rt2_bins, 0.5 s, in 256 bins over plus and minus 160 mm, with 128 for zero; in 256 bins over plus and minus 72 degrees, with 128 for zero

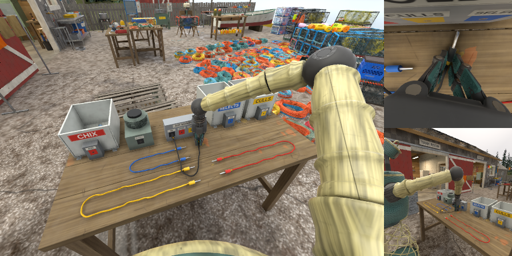R 769 -180 842, -1 0 -100, -18 -98 1, 14. Base. Head -11 40. Camera 134 -17 1489, 75 -15 -64, -19 -98 0

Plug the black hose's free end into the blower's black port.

0 113 142 181 129 119 128 255 128 128 128 128 128
